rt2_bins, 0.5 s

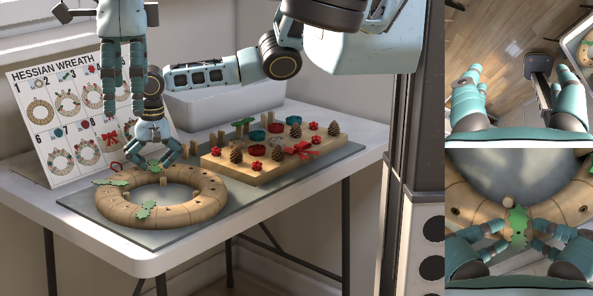R 431 -355 37, 0 0 -100, 99 17 1, 34, tips 19 -25 110, 19 25 110, -19 25 110, -19 -25 110. L 428 306 442, 0 0 -100, 0 -100 0, 112, tips 19 66 131, 19 -66 131, -19 -66 131, -19 66 131. Base. Camera 341 1297 754, -4 -93 -37, -100 5 -1

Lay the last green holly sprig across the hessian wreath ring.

0 125 125 150 128 128 121 176 128 128 128 128 128 128 128 128 128 128 128 128 128 128 128 128 128 128 0 128 128 128 128 128 128 128 128 128 128 128 128 128 128 128
